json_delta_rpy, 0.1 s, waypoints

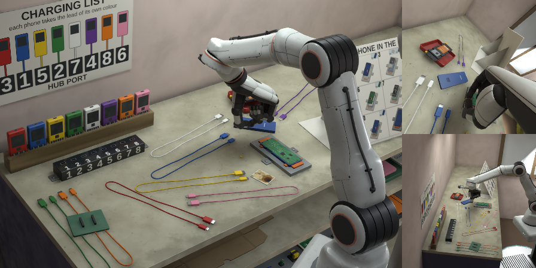R 511 -352 52, -9 7 -99, -48 -88 -2, 0, tips 25 54 155, 27 75 157, 9 62 98, -14 58 87, -31 57 78. Camera -144 1156 1139, 39 -72 -57, -85 -52 8

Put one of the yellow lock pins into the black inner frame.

{"arm": {"position": {"x": 20.5, "y": -17.0, "z": -0.5}, "rotation": {"roll": -0.8, "pitch": 2.6, "yaw": 11.8}, "thumb": {"thumb_x": 0.3, "thumb_y": 2.3, "thumb_z": -1.1}, "index": {"index_x": 0.4, "index_y": -2.4, "index_z": -1.5}, "middle": {"middle_x": -0.1, "middle_y": 0.0, "middle_z": -0.1}, "ring": {"ring_x": -0.2, "ring_y": -0.6, "ring_z": 0.3}, "little": {"little_x": 0.4, "little_y": 0.0, "little_z": -0.2}}}
